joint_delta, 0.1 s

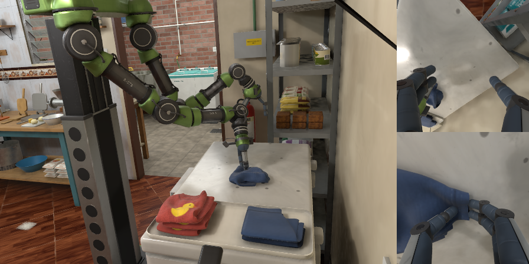R joints -43 37 47 -38 -98 -65, 546 120 19, 5 1 -100, -32 95 -1, 19, tips 0 -19 145, 12 19 146, -12 17 147. L joints 20 12 112 -3 -84 -162, 557 375 183, 9 -14 -99, 82 57 0, 99, tips 0 59 145, 12 -58 147, -12 -57 147. Torso joints 707. Base. Camera 791 -1122 598, -32 90 -30, 95 31 -9

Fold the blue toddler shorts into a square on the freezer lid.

R503495506502502495492t500504500i500496500m500494500 L500500500500500500501t500500500i500500500m500500500 B500500500
